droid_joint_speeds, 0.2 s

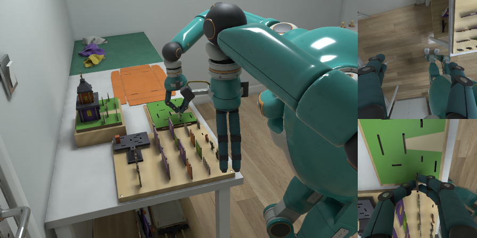R joints 102 83 -88 114 -83 75 38, 445 -284 55, -4 0 -100, -97 -25 4, 0, tips 0 -10 145, 12 7 146, -12 8 146. L joints 92 101 -34 127 -57 107 -32, 329 308 272, 0 0 -100, 0 -100 0, 126, tips 0 75 145, 12 -74 147, -12 -74 147. Torso joints 426. Base. Camera 392 857 631, 4 -88 -48, -100 -1 -7

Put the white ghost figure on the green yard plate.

[-0.05, 0.00, -0.01, -0.01, 0.01, -0.04, 0.02, 1.00, 0.000, 0.000, 0.000, 0.000, 0.000, 0.000, 0.000, 0.000, 0.000, 0.00, 0.00, 0.00, 0.00, 0.00, 0.00, 0.00, 0.00, 0.000, 0.000, 0.000, 0.000, 0.000, 0.000, 0.000, 0.000, 0.000, 0.000, 0.000, 0.000, 0.00]
